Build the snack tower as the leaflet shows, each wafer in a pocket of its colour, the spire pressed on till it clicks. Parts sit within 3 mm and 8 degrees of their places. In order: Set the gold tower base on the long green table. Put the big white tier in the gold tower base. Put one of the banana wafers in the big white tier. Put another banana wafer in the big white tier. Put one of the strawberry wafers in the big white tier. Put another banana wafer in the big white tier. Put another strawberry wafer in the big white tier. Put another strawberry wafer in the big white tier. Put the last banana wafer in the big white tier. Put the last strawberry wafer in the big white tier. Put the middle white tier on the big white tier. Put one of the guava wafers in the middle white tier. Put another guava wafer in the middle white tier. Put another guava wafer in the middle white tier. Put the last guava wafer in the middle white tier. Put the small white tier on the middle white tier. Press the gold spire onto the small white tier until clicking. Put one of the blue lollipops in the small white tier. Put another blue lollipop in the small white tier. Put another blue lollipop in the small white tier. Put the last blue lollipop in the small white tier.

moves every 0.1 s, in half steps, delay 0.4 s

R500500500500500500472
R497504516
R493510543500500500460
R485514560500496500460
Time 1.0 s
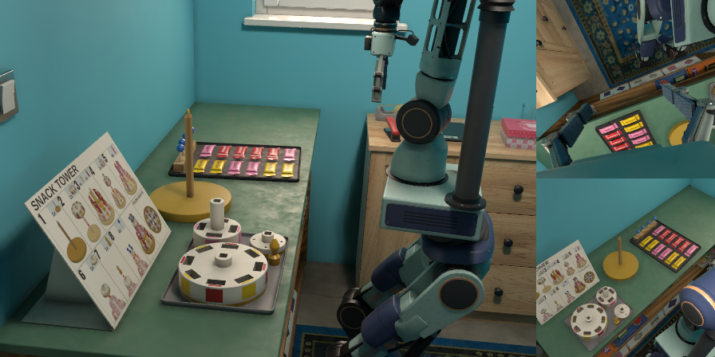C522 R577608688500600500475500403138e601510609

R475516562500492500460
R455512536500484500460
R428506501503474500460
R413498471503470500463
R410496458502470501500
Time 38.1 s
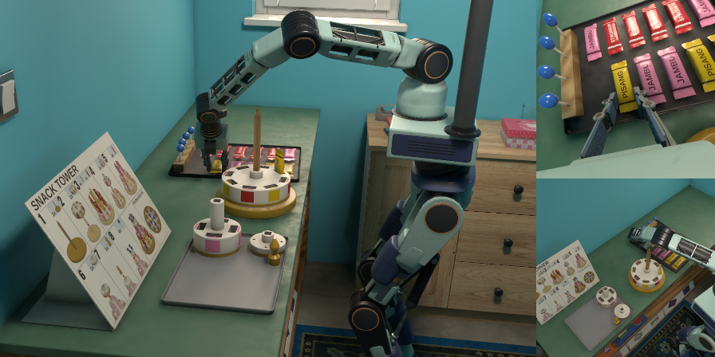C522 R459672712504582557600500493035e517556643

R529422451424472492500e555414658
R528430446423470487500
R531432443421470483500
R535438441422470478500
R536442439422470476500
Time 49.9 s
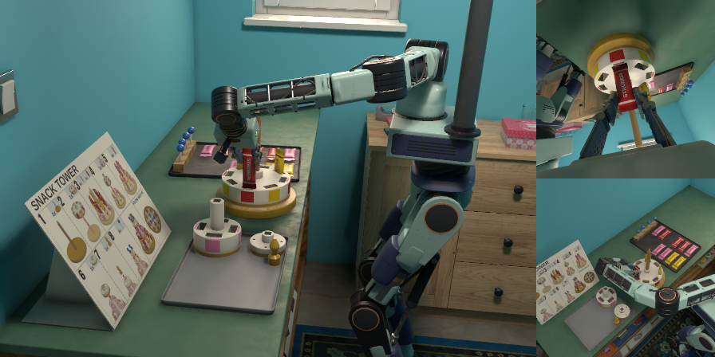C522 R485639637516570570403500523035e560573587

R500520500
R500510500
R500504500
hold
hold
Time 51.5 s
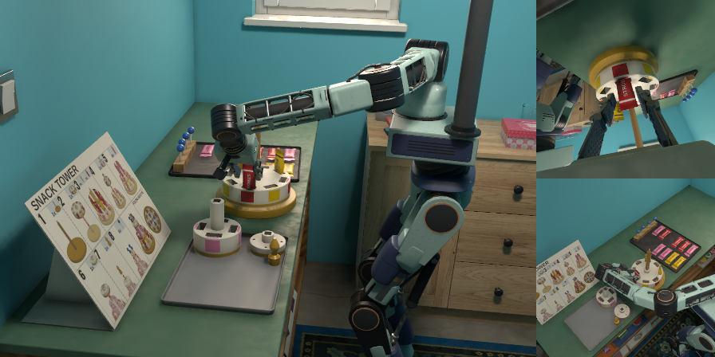C522 R484644633516570569403499523045e560575587

R568464555468498505500
R563474562468498505500
R557482564468496505500e529408531
R548488565467496506500
R541494567467498506500
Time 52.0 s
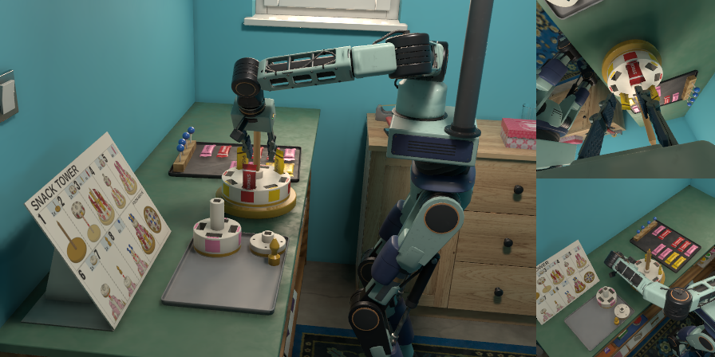C522 R497630637510586550402500521045e576549585

R536500567468498505500
R530504565468498505500
R523508567468496505500e447430591
R519514569466496504500e433442602
R513518567466498504500e424458611
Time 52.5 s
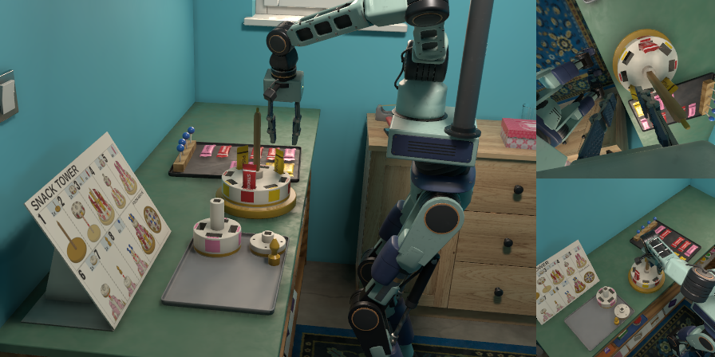C522 R511627655503598519402500518045e577523599

R508520566468498505500e418476611
R503524567468496505500e409502604
R499528568468496505500e400526602
R495532573468498505500e400542612
R491536575468498505500e404556625
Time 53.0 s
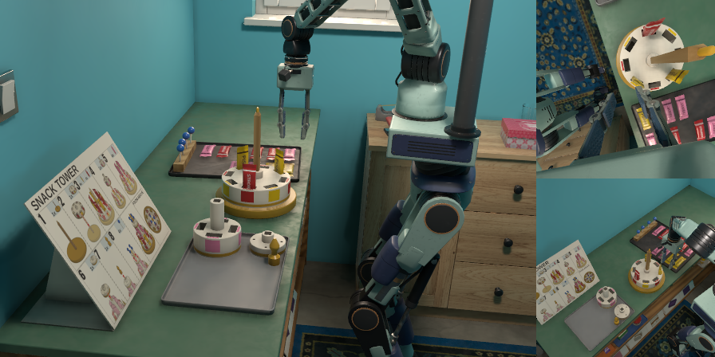C522 R517630673499599487401501515045e558509628

R486542578465498505500e411572636
R480546579465498505500
R477550582468498505500
R476552581469498503500
R472554580469498503500
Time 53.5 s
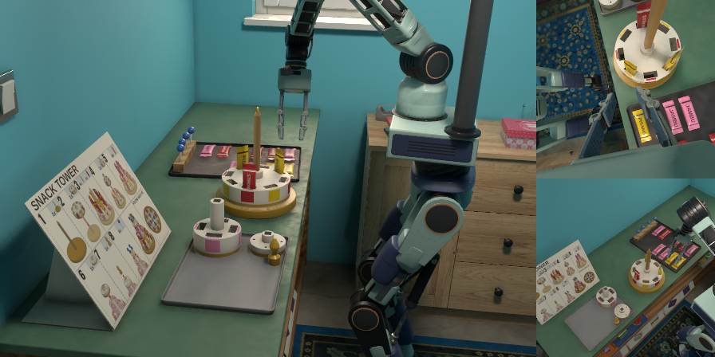C522 R515639692495590456401501512045e531522661

R467556579471498505500e493616626
R468554572473500504500e508616612
R470550563473500504500
R477536548479500504500
R488518524e520540545
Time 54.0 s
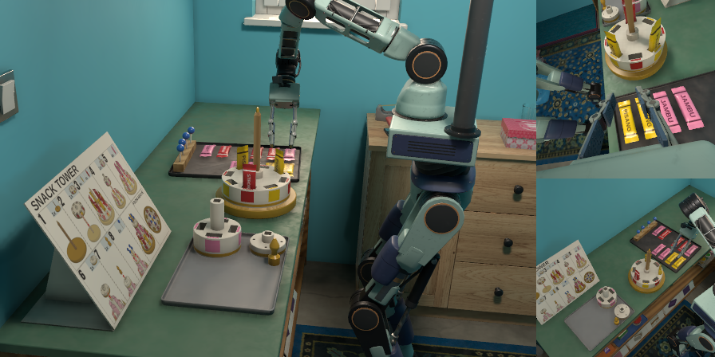C522 R508653714495571430400501508045e522551699

hold
hold
hold
R501530506500502500497
R501558508
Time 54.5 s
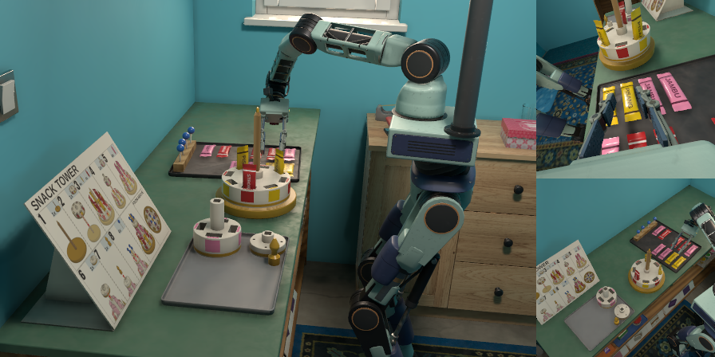C522 R502662726495557418400500506045e527570717

R499558507
R500540503
R500520500
hold
hold
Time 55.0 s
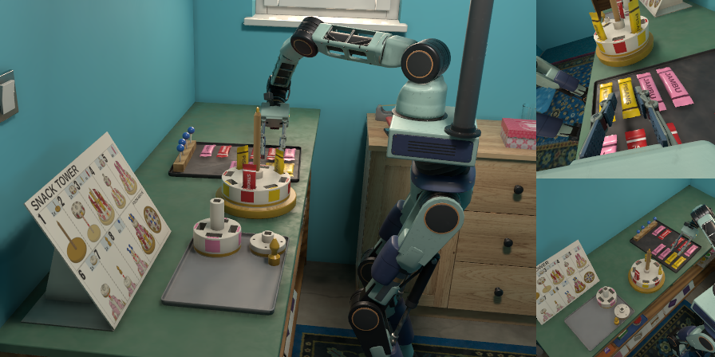C522 R502670727494557418400500507042e528577720

R500500500500500500489
hold
hold
hold
hold
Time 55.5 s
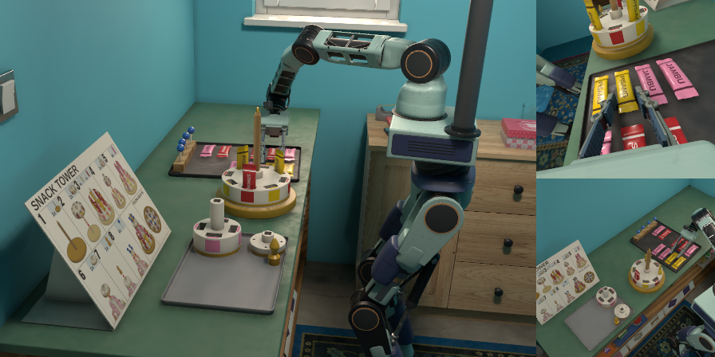C522 R502674728494557418400500508042e529579720

hold
R497468497506502499500
R489436494511506499500
R462418474524514496500e466384424
R436418456536520493500e460370380
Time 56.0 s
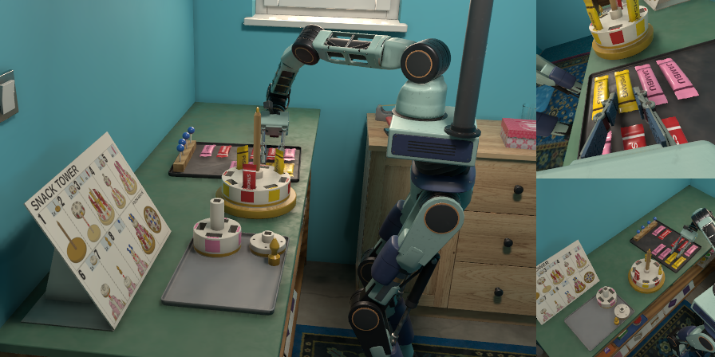C522 R502674728494557418400500507035e529579720

R418424442542522490500e472372357
R411432438543524488500e487394351
R411442438543526486500e499416345
R419448437544528484500e509438348
R429452435542528483500e517458349
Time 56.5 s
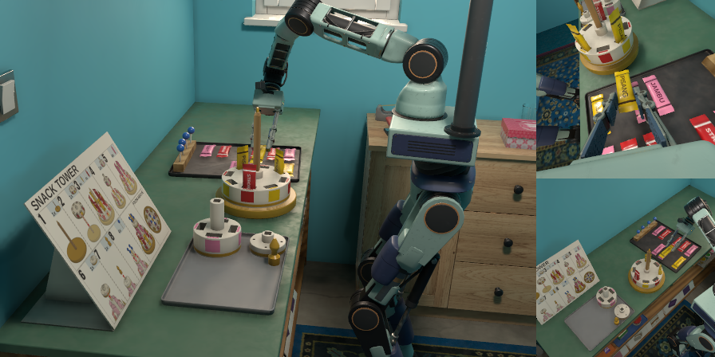C522 R490654719485576437403500523035e521548696

R442456432542528480500e518484353
R455460425543530476500
R469460418544530474500
R486464409541530471500
R500468398539530467500e520558393
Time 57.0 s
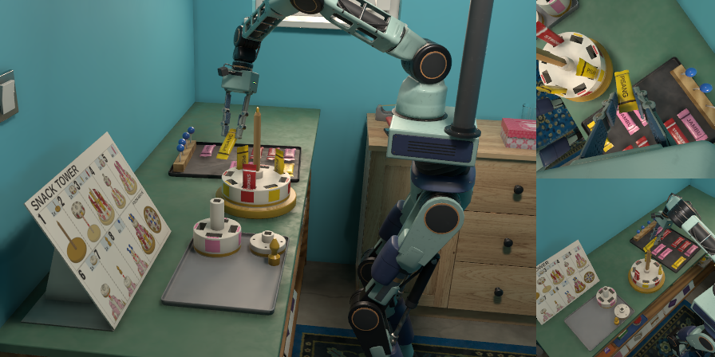C522 R469640702488597477412501548035e524533654

R512474386536530465500e512572412
R521480378535530464500
R528492376531530461500
R531504381526528462500
R525530415518522468500
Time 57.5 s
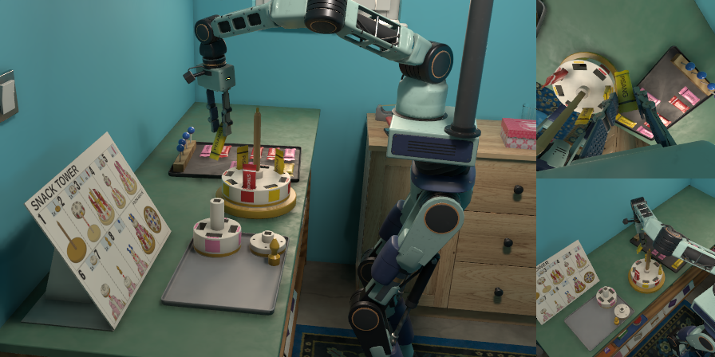C522 R466629675515598516429499571035e530545622

R515546453510516478500
R507536482
R503514497498504496500
hold
R502502501
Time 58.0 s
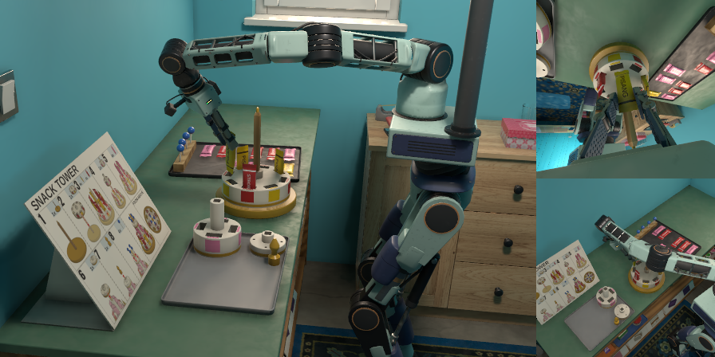C522 R471633649546583532446498584035e526564620

hold
R498506499
R497510500
R497516500501500498500
R497520500
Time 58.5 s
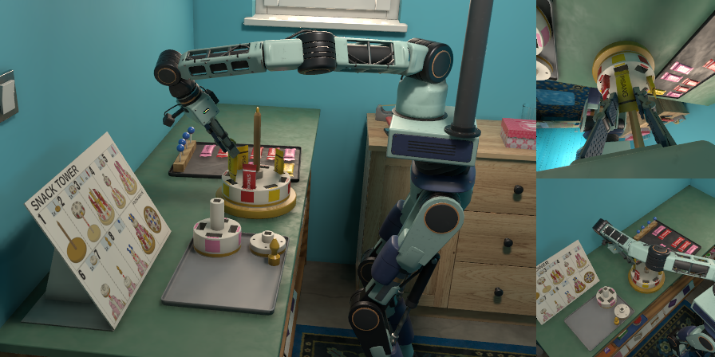C522 R471634648548582530447500585035e525566621

R499528502
R502534501
R502538501
R498536499
R498528499e501522498
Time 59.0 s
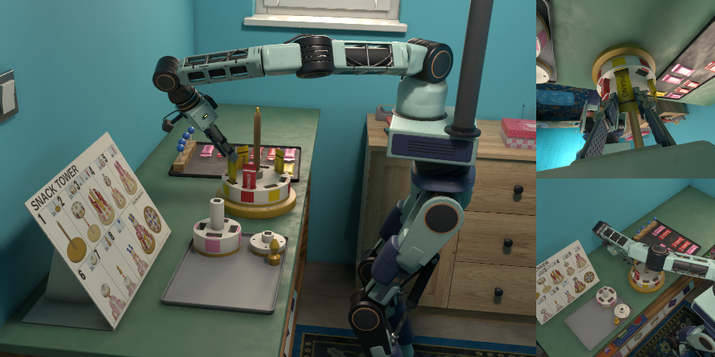C522 R471639648549582531447499585035e523569622

R500518500
R501510498
hold
R502502501
hold
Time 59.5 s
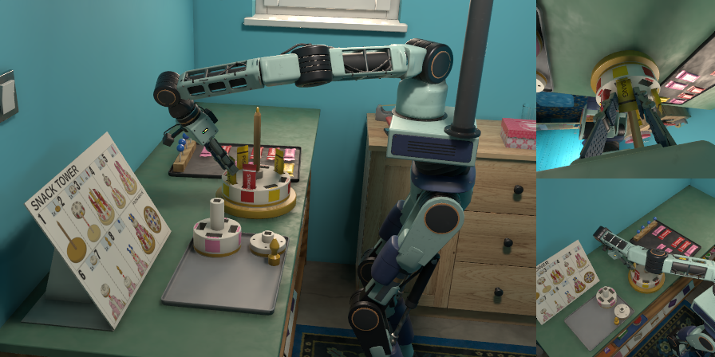C522 R471648648549582531447500585035e523574622

hold
hold
R500502500500500500510
hold
hold
hold
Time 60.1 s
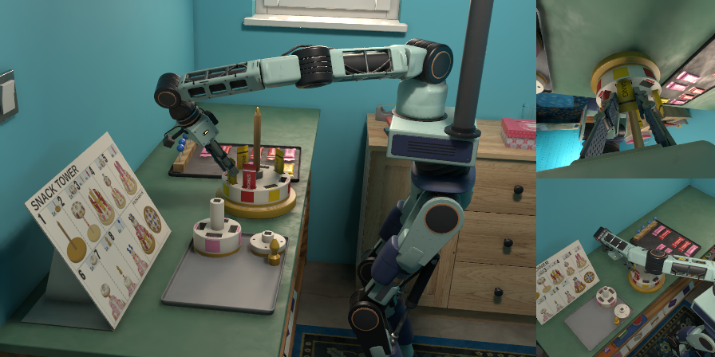C522 R471648648549582531447499585035e523574622

R493486497
R479464488
R470446486499488502500
R468438492496466505500
R472438506494446508500
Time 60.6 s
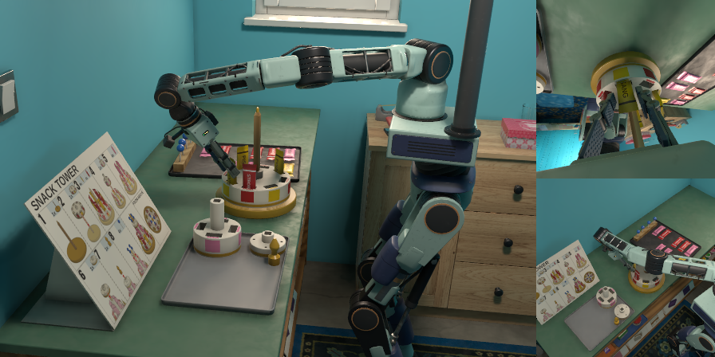C522 R471648648549582531447499585045e523574623

R481444526492432507500
R492450542491424505500e578424416
R500452551491416505500e591414422
R507454555491412505500e592402443
R513460554489414504500e583396474
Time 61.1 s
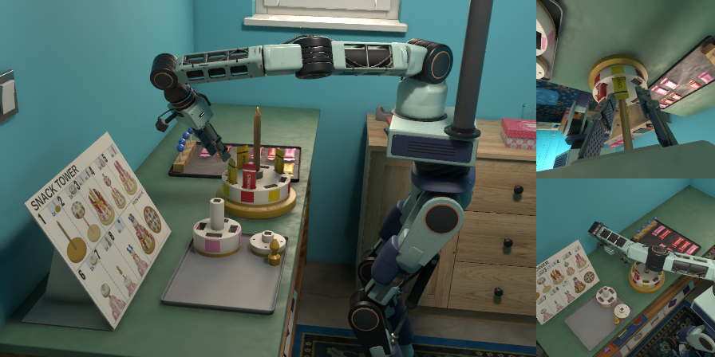C522 R463633648535585540424500565045e528563616

R514464555489412501500
R518466551490412497500
R521468548491412495500
R524470547489414494500
R528470545491414492500
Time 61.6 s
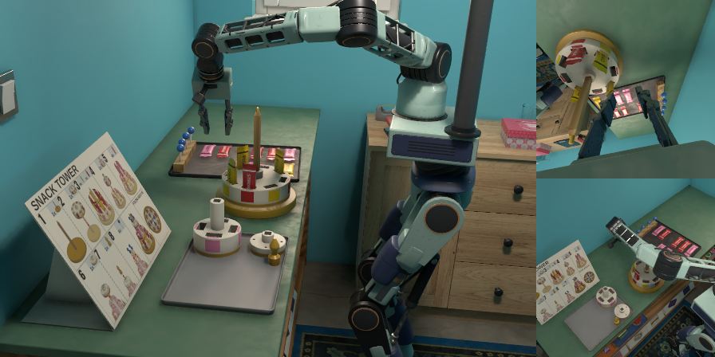C522 R465621662496591542400500492045e550535606

R530472542493414489500
R533474539494414488500e525434615
R534472540496414486500e522452603
R538474539497414487500e518468586
R542474537500414487500
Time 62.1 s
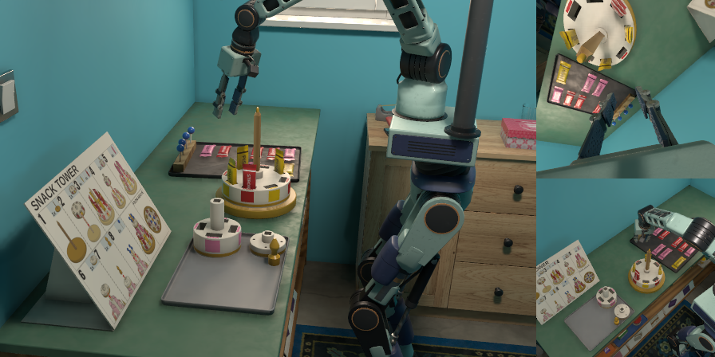C522 R471613674474595519439499421045e561504634

R545476536503414487500
R546476535504414485500
R552476534506412487500
R556478535509414489500
R560476533510416490500
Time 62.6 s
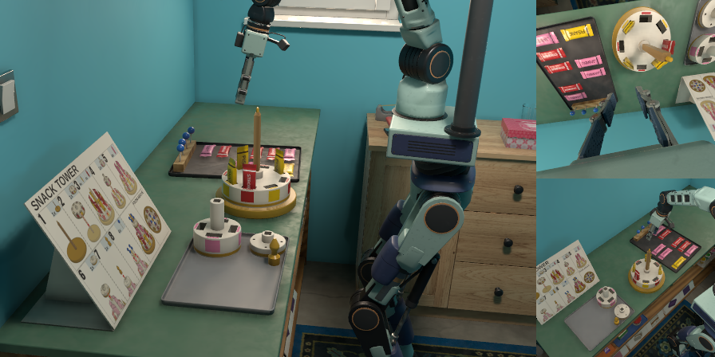C522 R482606685480598497517500401045e567495657

R562476532510414490500
R559478529511418493500
R551482526512426494500
R536488516510444498500
R515496507504472498500
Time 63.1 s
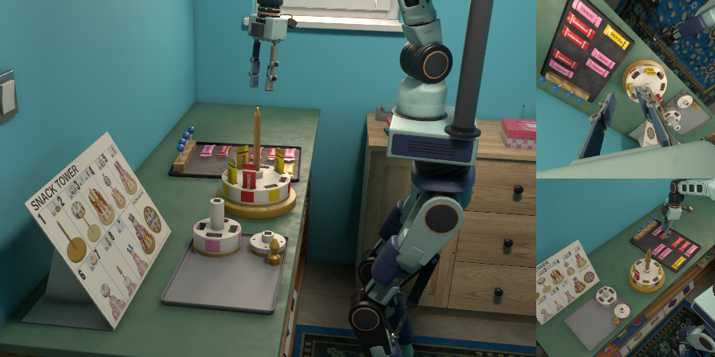C522 R497599694495600494584501446045e573492665

R503500503
R498500499501500498500
R500500500
hold
B500499500
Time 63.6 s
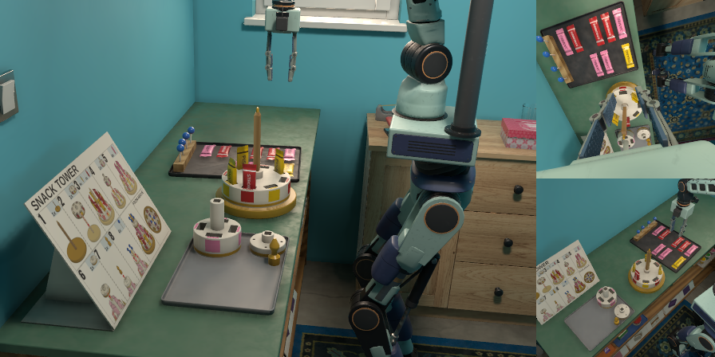C522 R507596699500600499600500493045e580490667

B502495500
B504488500
B505481500
B507475500
B508470500
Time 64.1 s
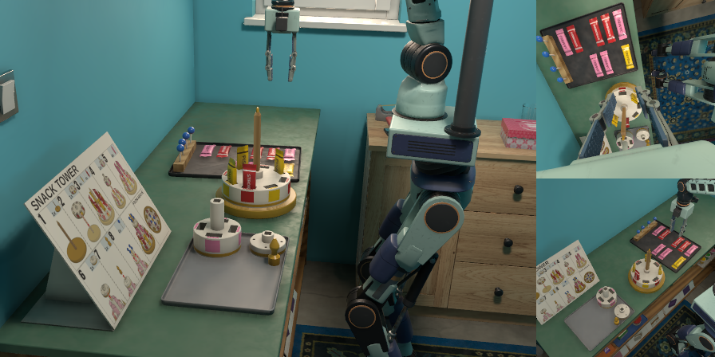C522 R507596699500600500600500493045e580490668

B509468500
B509467500
B509469500
B508472500
B507476500
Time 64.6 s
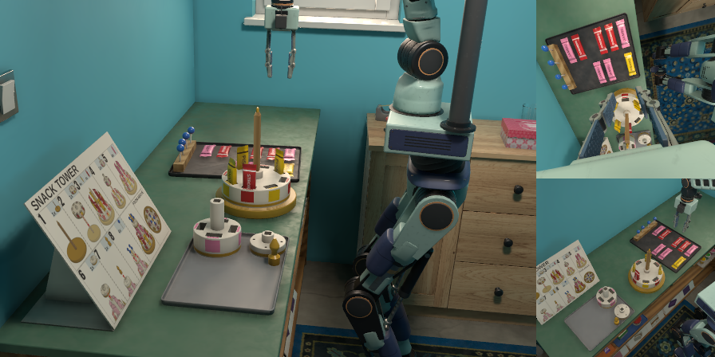C522 R507596712500600500600500493045e580490682

B505481500
B503488500
B501495500
hold
hold
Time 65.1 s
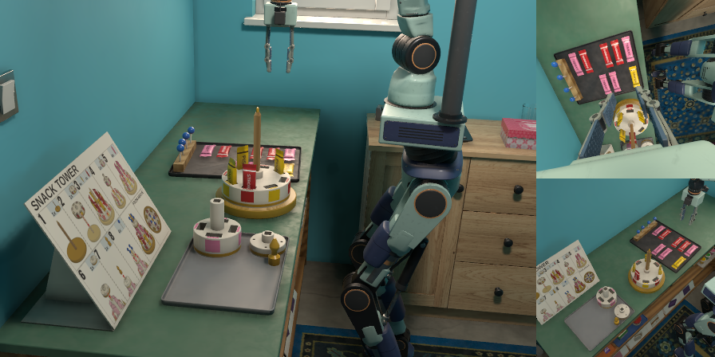C522 R506596729500600500600500493045e580490697

hold
hold
R466508514521500499500
R430520526541500497500
R411544528552500496500
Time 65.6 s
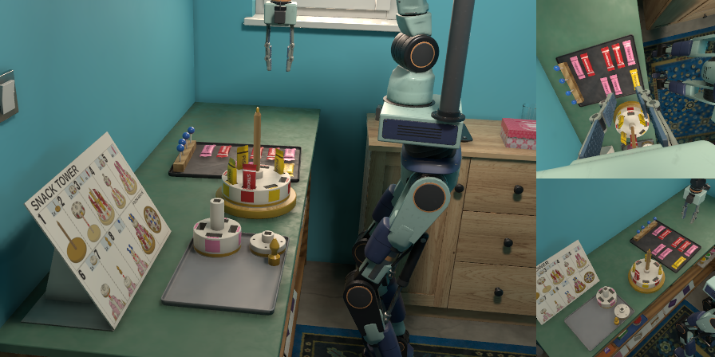C522 R506596731500600500600500493045e580490699

R410568532555500496500
R418586531554500497500
R427598526547500499500e387590414
R438604522540498501500e399604416
R445606520536498500500
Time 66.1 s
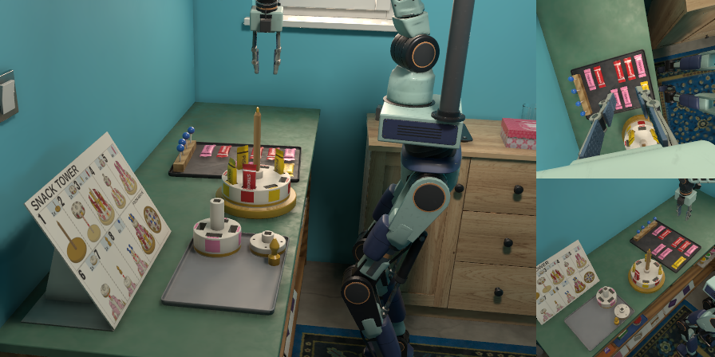C522 R492603737503595530600499493045e560498689

R449610518531500500500
R453614516528500500500
R456618516528498500500
R459612516526498500500
R466598514520498501500
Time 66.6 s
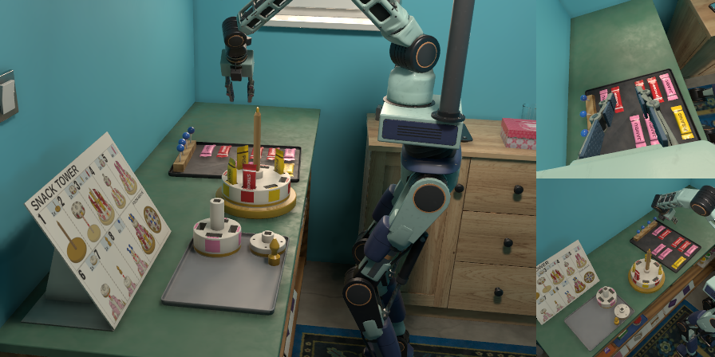C522 R474630743506577564600499492045e532527669

R476582511517498501500
R487546507510498500500e493564489
hold
hold
hold
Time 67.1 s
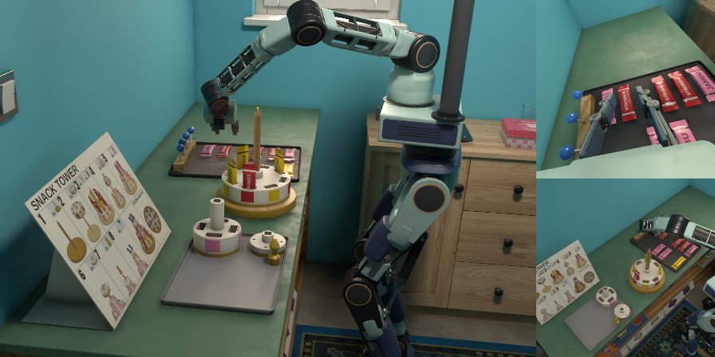C522 R463659747507560580600499492045e519563663

R498528496500500500497
R499554494
R501554496
R500538497
R500520500
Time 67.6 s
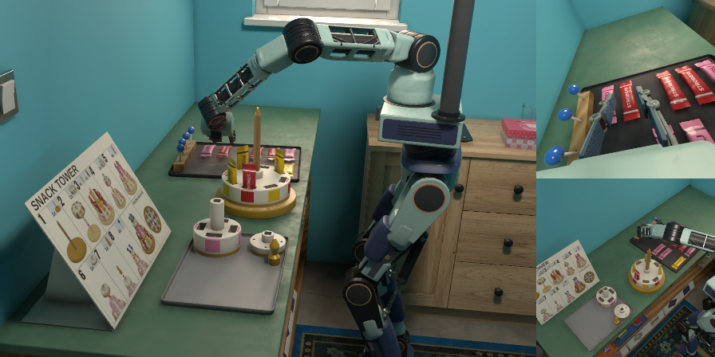C522 R462663748506558582600500493045e519568663

hold
hold
R500500500500500500490
R500500500
hold
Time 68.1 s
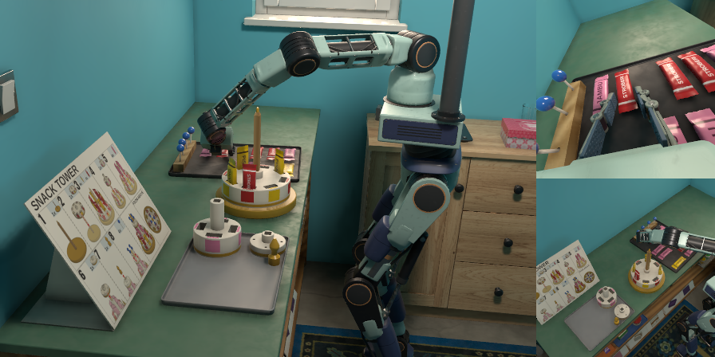C522 R462674747506557582600500492042e518575664

hold
hold
hold
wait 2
R498466496494494501500
R493430487487488500500
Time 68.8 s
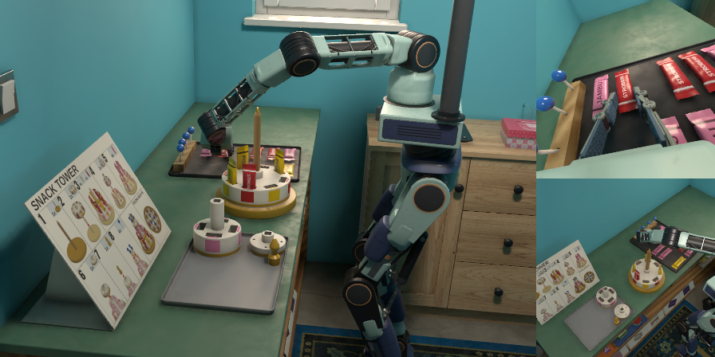C522 R462673747506557582600500492035e518575664

R484408456472476500500
R474408430457462496500
R471414405446454490500
R472424395443450485500
R474430386439446479500e541384634
R483432381439442471500e527426638
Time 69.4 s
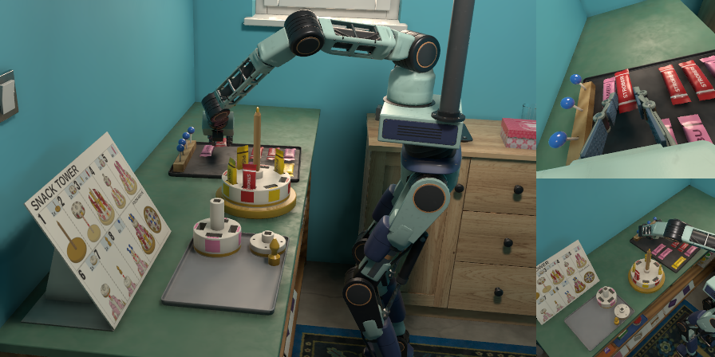C522 R459659740495570572600500508035e524545665

R496438378442442463500e509472620
R507446377444442458500e486514591
R523454372449442451500
R536460372453442447500
R552474375463444444500
